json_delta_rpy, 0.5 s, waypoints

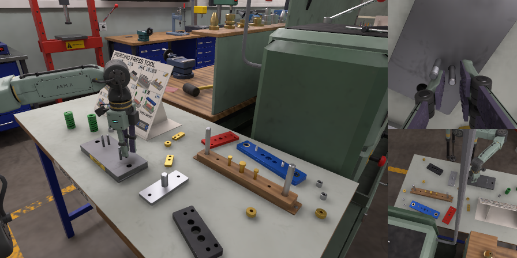R 623 205 56, 1 1 -100, 87 49 1, 18. Base. Camera 287 -396 485, 65 60 -47, 69 -73 2

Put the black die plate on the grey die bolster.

{"arm": {"position": {"x": -0.6, "y": -8.2, "z": 33.7}, "rotation": {"roll": 0.0, "pitch": 0.0, "yaw": -0.8}, "grip": 0.48}, "base": {"forward": -0.2, "left": 0.1, "turn_left": 0.0}}
